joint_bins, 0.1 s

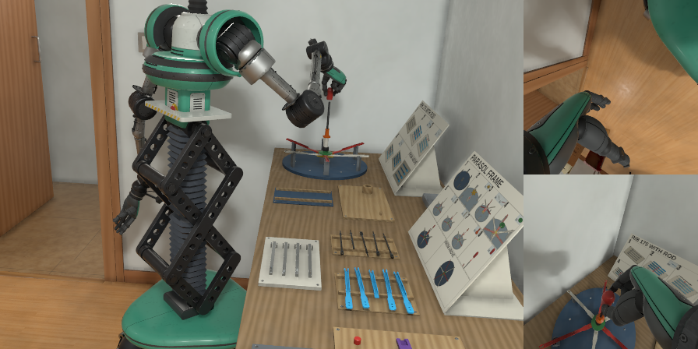R joints 41 26 -36 108 24 -86 70, 552 -83 1059, 14 39 -91, 94 -35 -1, 9, tips 15 30 124, 15 63 125, 6 45 63, -10 42 56, -22 42 51. L joints -21 13 -3 32 3 -36 32, -163 356 489, -84 -16 -51, -37 -53 76, 96, tips 15 12 123, 21 -106 124, 4 -106 125, -13 -107 122, -28 -104 102. Torso joints 348. Base. Camera -861 -1580 1426, 56 76 -33, 81 -58 4

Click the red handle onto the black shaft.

127 128 128 128 127 129 128 0 128 128 128 128 128 128 128 128 128 128 128 128 128 128 128 128 128 128 128 128 128 128 255 128 128 128 128 128 128 128 128 128 128 128 128 128 128 128 128 128 128 128
